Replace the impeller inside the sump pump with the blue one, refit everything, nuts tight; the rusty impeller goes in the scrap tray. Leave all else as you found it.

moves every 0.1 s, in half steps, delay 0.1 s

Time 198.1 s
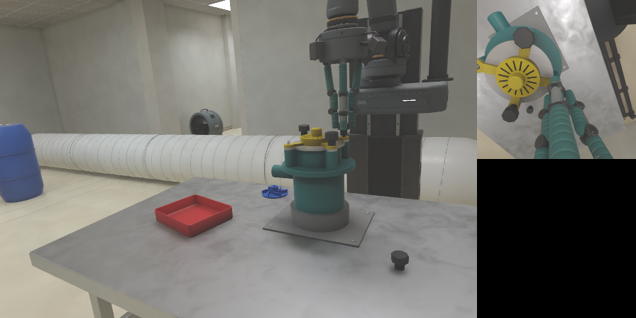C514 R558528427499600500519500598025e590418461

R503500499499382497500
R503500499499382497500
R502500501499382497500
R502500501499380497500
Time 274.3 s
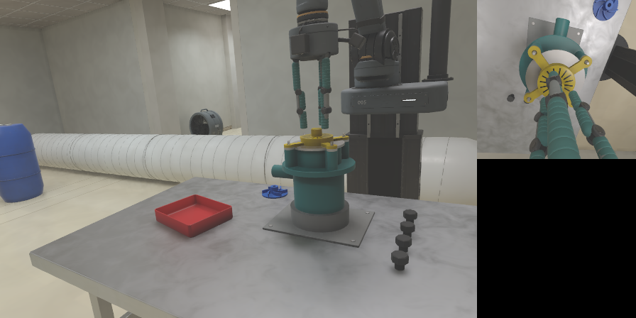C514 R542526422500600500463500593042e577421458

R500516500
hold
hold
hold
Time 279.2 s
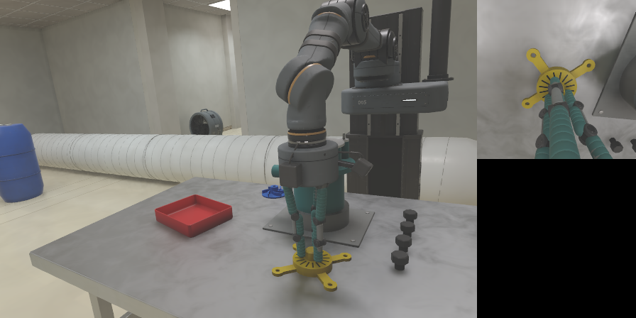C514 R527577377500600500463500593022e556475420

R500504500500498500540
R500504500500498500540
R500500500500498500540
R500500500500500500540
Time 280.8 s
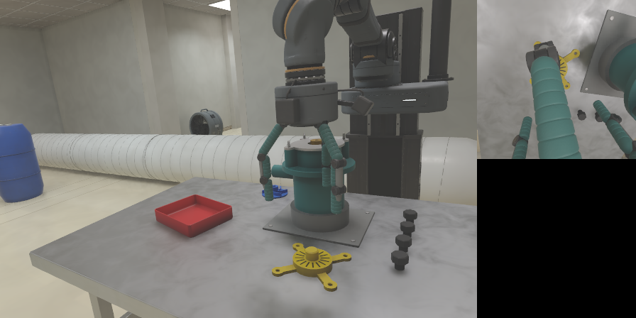C514 R527551377499600500463500593128e558460424

R505410513501498498500
R512406530501494498500
R518412549501494498500
R524428572500494500500
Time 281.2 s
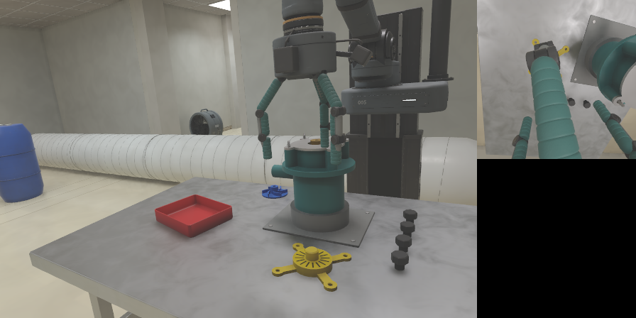C514 R528531382500600499461501592128e561449429

R532446589502494501500
R536468603503496499500
R539490606504496497500
R536514607504494497500
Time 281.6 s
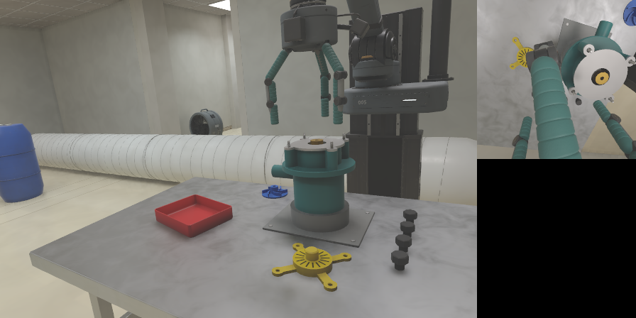C514 R535521402499600499457501591128e569430444

R534534602503494499500
R528552579503496499500
R521560553
R510554525
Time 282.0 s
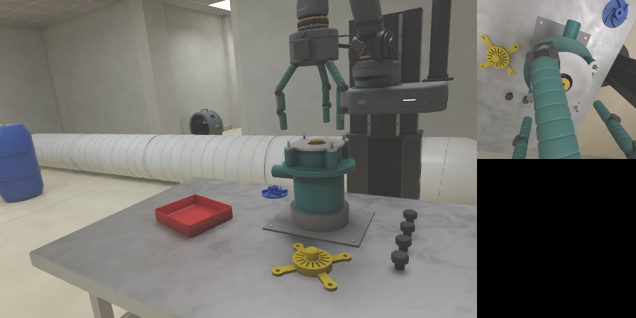C514 R541530421499600499454500589128e575422457

R503538508
R501526503
R500516500
R498508499
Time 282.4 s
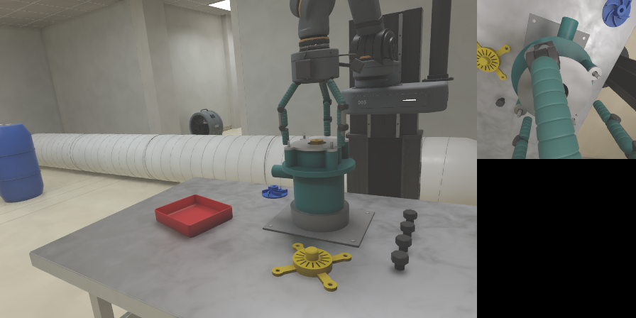C514 R542537423500600500454500589128e573424455

hold
R498500499
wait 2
R500500500500498500480
hold
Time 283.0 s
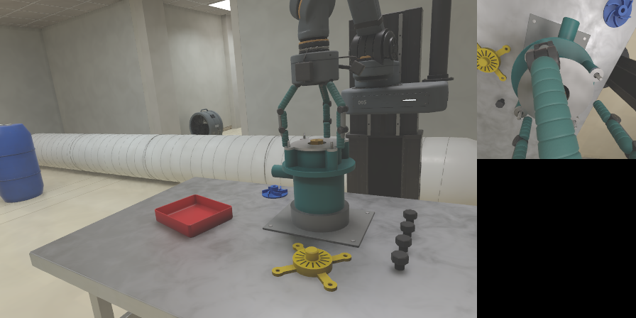C514 R542538423500600500454500589128e572424454

hold
hold
R502500501
hold
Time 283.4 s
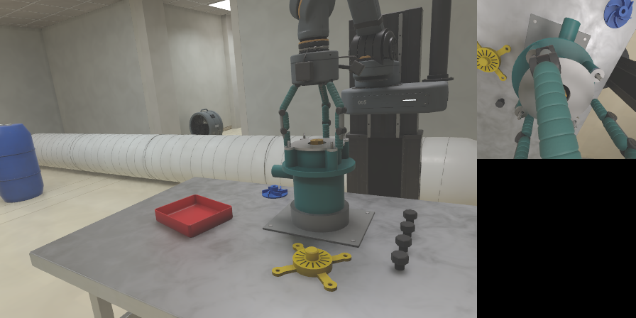C514 R542538423500600500453500588119e572424454

hold
hold
R502496501
R502490501
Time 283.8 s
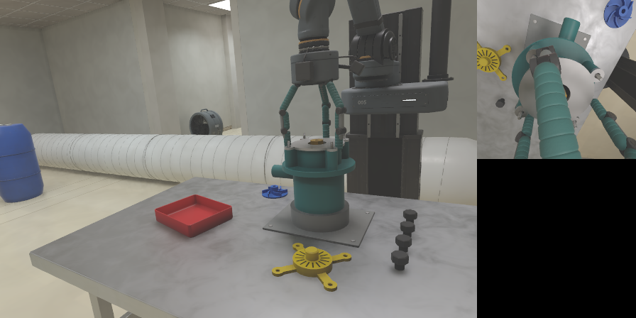C514 R542538423500600500453500589118e572424454

R502478501
R502464501
R496454485
R486450457
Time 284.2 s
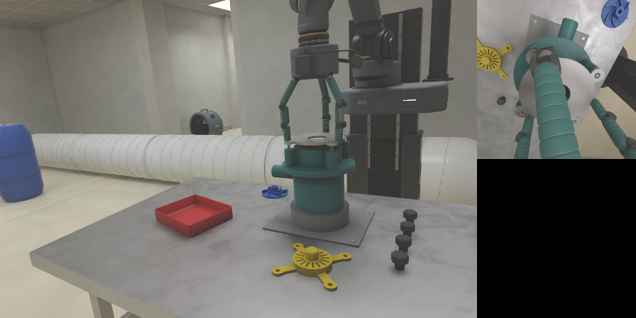C514 R542534423500600500453500588118e574423456

R475456425
R465474400
R460492386
R459510384
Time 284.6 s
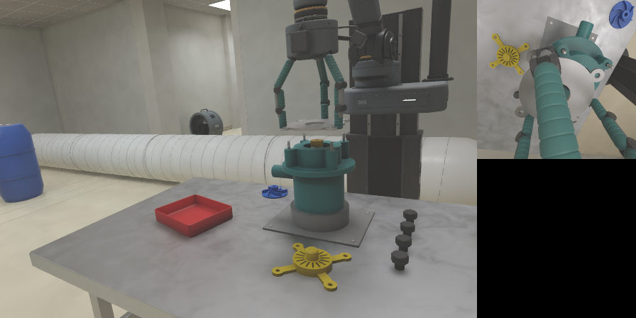C514 R537525409500600501453499588118e571427449

R461530389
R464552397
R469570418
R479586447
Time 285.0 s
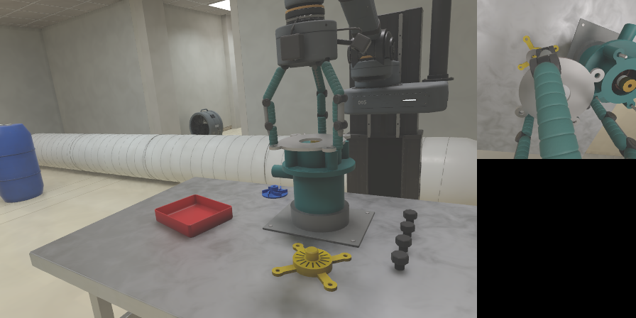C514 R530531385501600502453499588118e562445431

R489584472
R495574488
R496568498
R497566501
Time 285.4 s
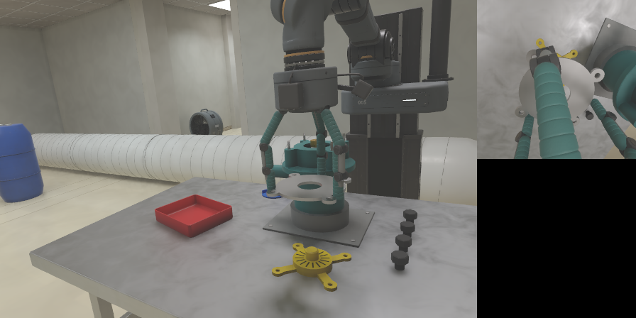C514 R527549377500600501453499588118e558459424

R500566500
R500566500
R500562500
R497554501
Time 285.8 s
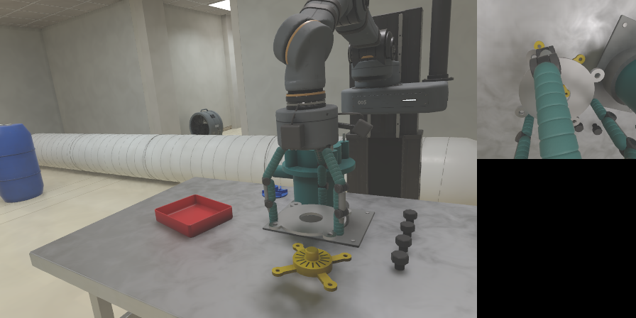C514 R527564377500600501453500588118e557466422

R500542500
R500528500
R500516500
hold
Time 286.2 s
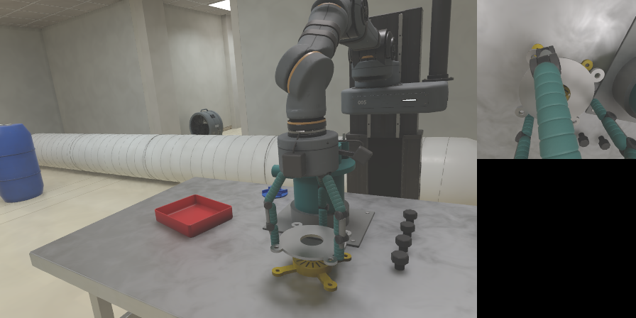C514 R527574377500600500453500588118e556472421

hold
hold
hold
R502508501
R501518503
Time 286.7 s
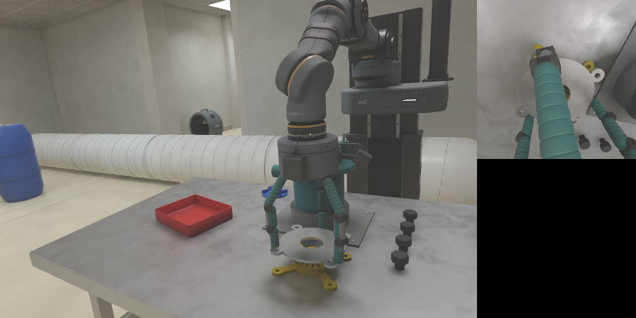C514 R527574377500600500453500588118e556473421

R500524500
R500526500
R500524500
R500516500
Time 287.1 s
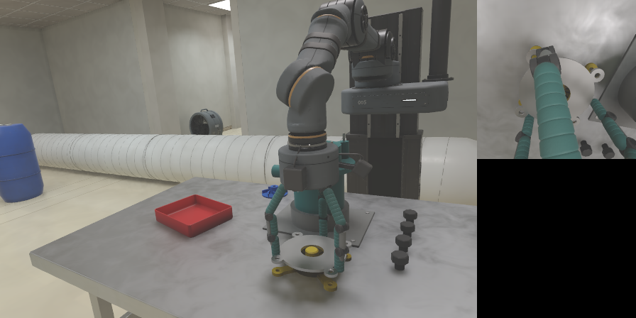C514 R527580378500600500453500588118e555476420

hold
hold
R500502500
hold
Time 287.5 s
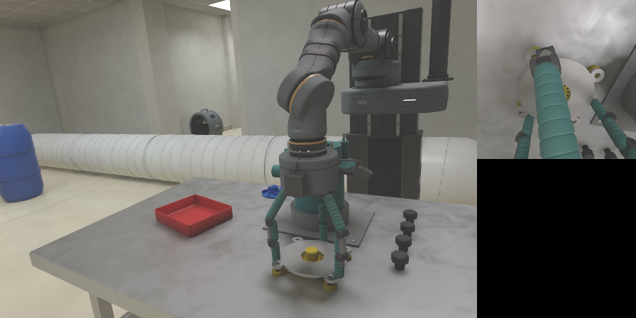C514 R527581377500600500453500588118e555478420

R500500500500500500500
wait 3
R500500500500500500510
hold
hold
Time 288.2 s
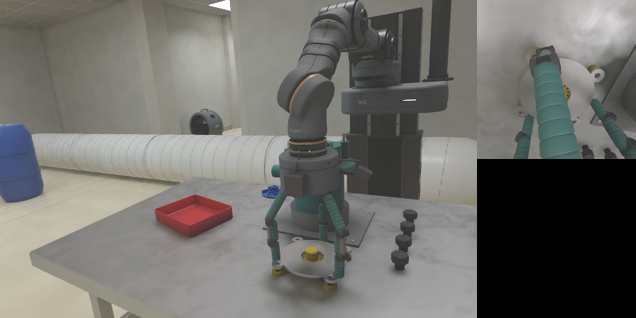C514 R527581377500600500453500588120e555477420

hold
hold
R501502503
R503502504
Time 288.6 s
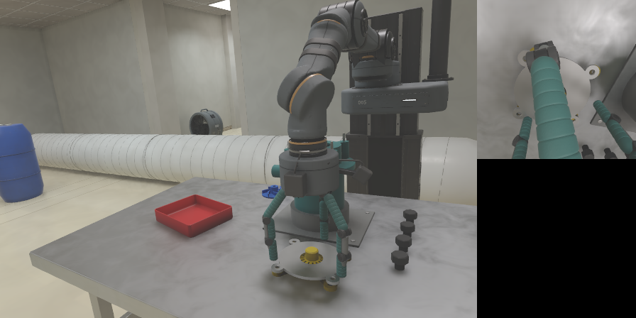C514 R527581377500600500453500588128e555478420

R503492504
R502480501
R500464500
R500448500
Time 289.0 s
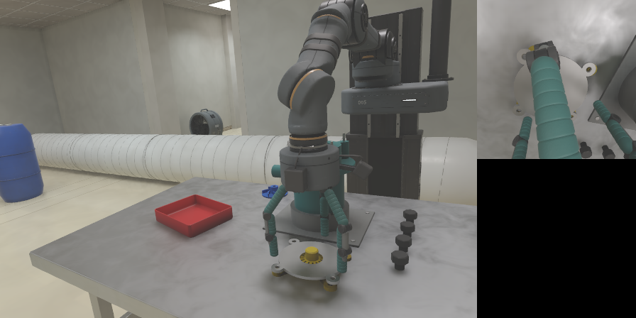C514 R527579378500600500453500588128e555475420

R500440500
R500438500
R502440501
R500440500
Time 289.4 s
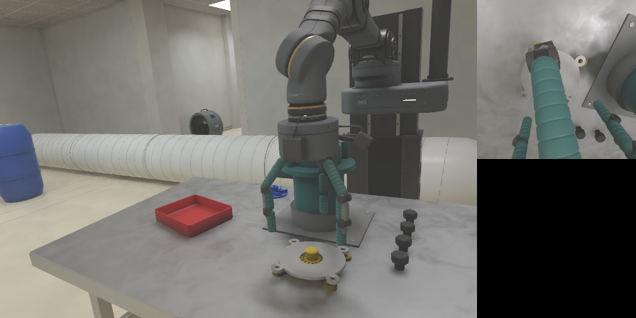C514 R527566378499600499453500588128e557466422

R500438500
R500436500
R501426503
R501412507
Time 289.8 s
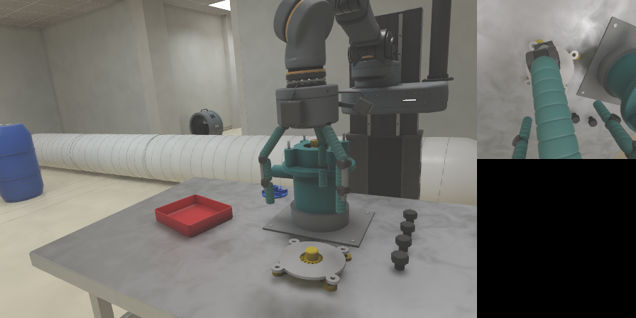C514 R527551378499600499453500588128e558459424

R504400515
R508396524
R514402538
R520414555
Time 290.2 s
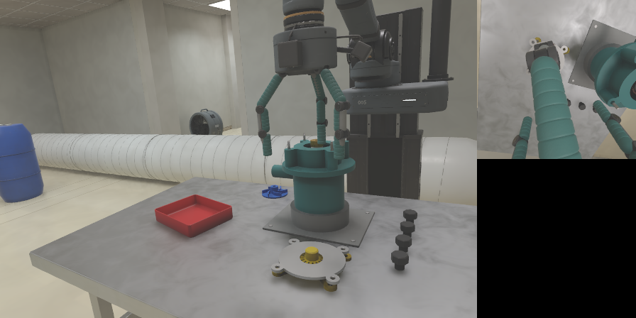C514 R528529382499600499453501588128e561448430

R524436572
R528458588
R532486598
R535510605
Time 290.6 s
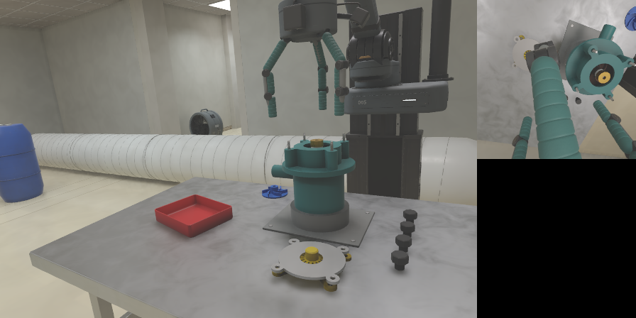C514 R534517398499600499453501588128e567431443

R535532600
R532546589
R523548567504502497500
R514540543
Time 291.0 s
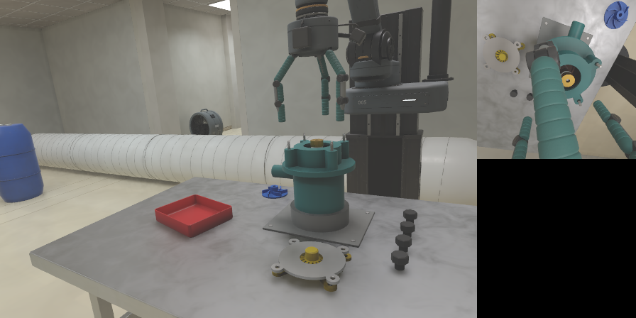C514 R540524419499600499453501588128e575422457

R509530522
R504522511
R501512503
hold
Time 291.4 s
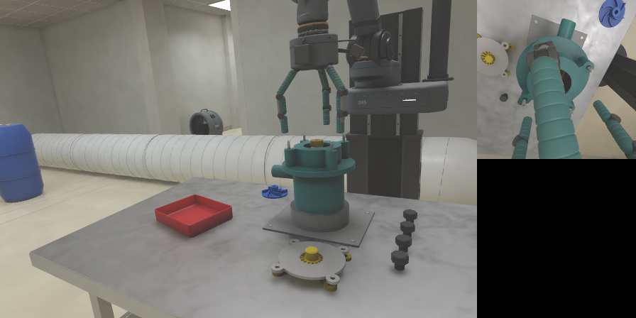C514 R542530423500600500454500589128e574422458

hold
hold
R500512500500500500485
R500526500
R500540500
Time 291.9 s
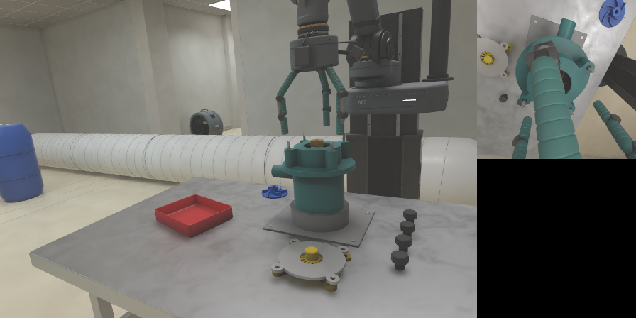C514 R542531423500600500454500589127e574422457

R500544500
R502536501
R500522500
R500510500
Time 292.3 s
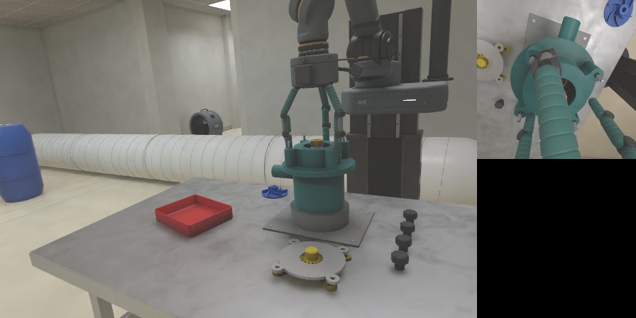C514 R542540423500600500454500589113e570425454

R498502499
hold
hold
hold
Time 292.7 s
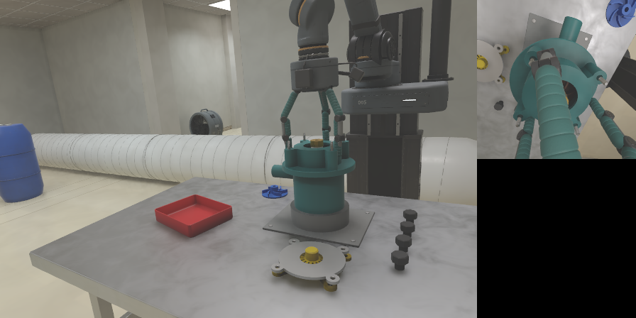C514 R542541423500600500454500589113e570425453

R500500500500500500481
hold
hold
hold
hold
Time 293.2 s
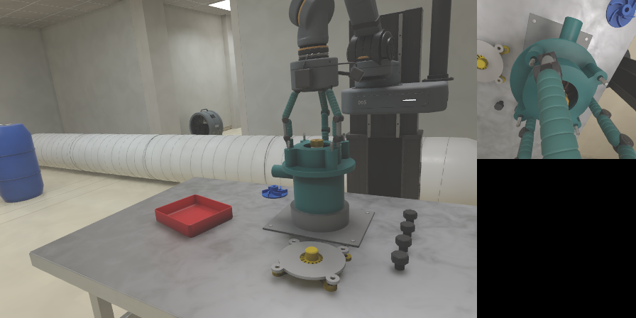C514 R541541423500600500454500589105e570425453

hold
hold
hold
R500494500
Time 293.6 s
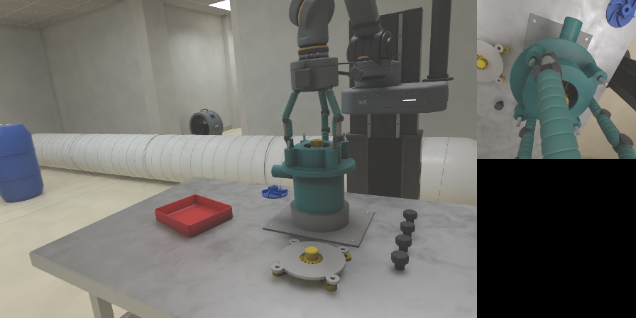C514 R542541423500600500454500589104e570425453

R500484500
R500466500
R502448501
R500438500
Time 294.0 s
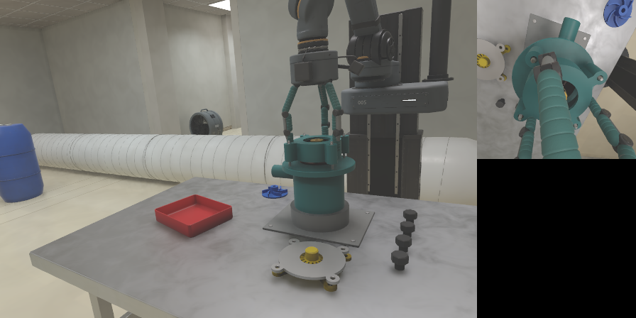C514 R542537423500600500454500589104e571424455

R500434500500500500500
R492438507
R476442522
R454454542
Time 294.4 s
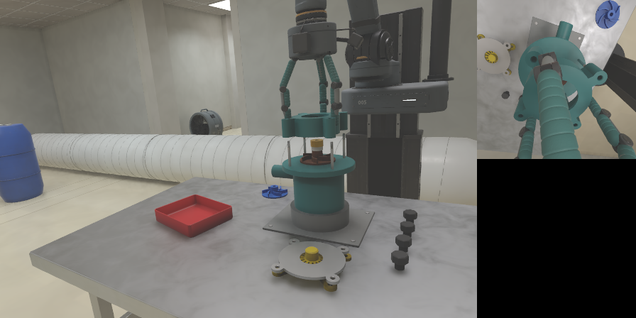C514 R540523424500600500454500589104e576420461

R433470563
R421488574
R417502577
R418516575
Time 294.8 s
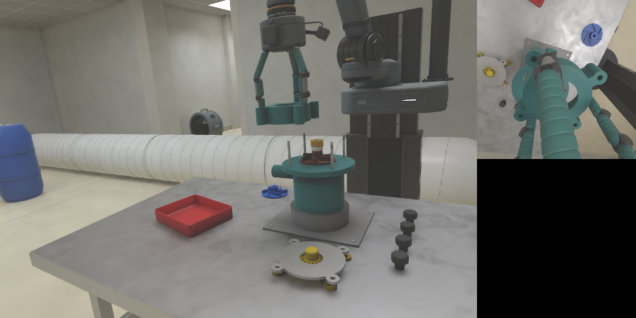C514 R525518438500600500454500589104e570420469

R421528574
R423538574
R427548571
R431558566
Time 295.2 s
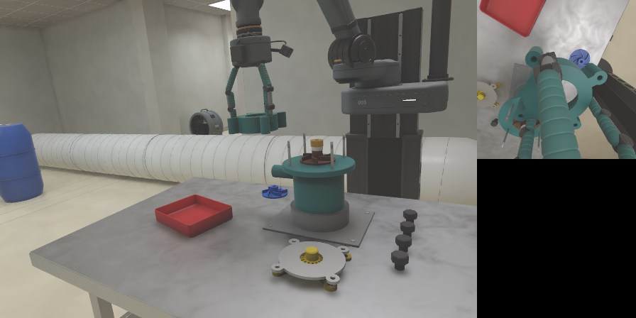C514 R508525454501600500454500589104e556422475

R438568558
R445578553
R453588546
R462596537
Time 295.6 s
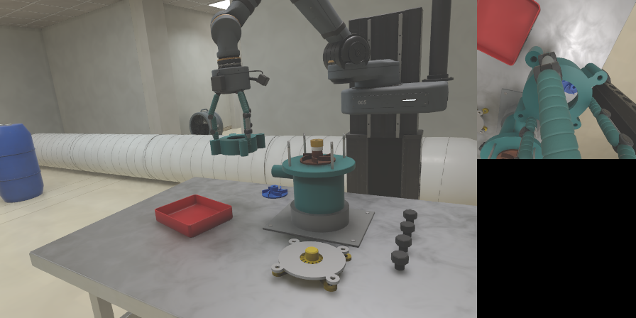C514 R494542467501600500454500589104e540430479

R469602527
R477602520
R487598513
R493586505
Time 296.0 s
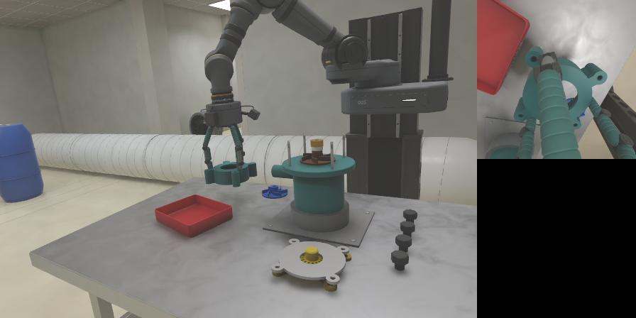C514 R488565473501600500454500589104e525443481

R497562501
R501540498
R503524499
R503512499
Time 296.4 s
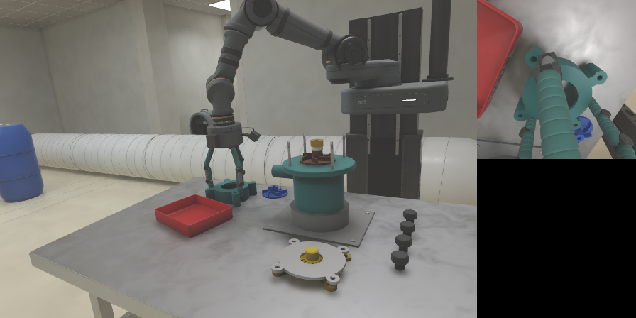C514 R487578473500600500454500589104e518454480

hold
hold
R500498500
hold
hold
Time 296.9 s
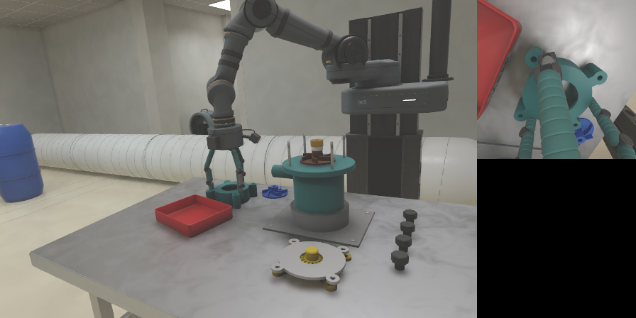C514 R487579473500600500454500589104e518455480

hold
R500500500500500500510
R500500500500500500509
hold
hold
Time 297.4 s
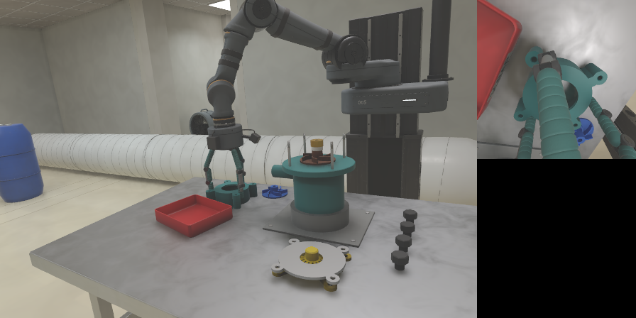C514 R487579473500600500454500589110e518455480

hold
R502504501
R502502501
R502494501
